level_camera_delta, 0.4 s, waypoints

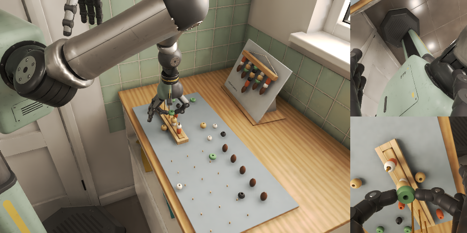R -12 619 785, 1 100 0, -100 1 -7, 21, tips 0 -24 128, 23 78 145, 0 15 130, -23 78 145. L -243 247 692, -16 98 -15, -12 -17 -98, 126, tips 0 76 145, 23 -74 147, 0 -74 147, -23 -74 147. Camera 728, 1 63 78, 100 -1 0

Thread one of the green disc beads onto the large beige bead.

R505489521500466500485t500504499i500500500m500494497r500500500 L500500500
